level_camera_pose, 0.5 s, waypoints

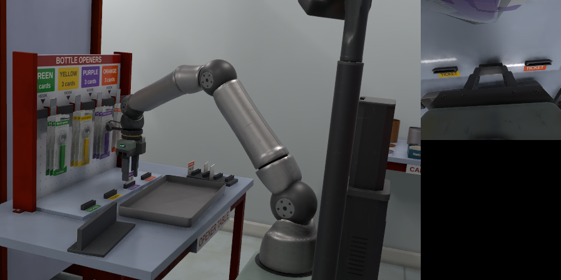R -227 449 1597, 0 100 1, 33 -1 95, 49. Base. Camera 1279, 1 19 98, 100 -7 0
R443612649500600501533499595049 B500500500

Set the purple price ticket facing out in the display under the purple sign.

R443613649500600501533499595062
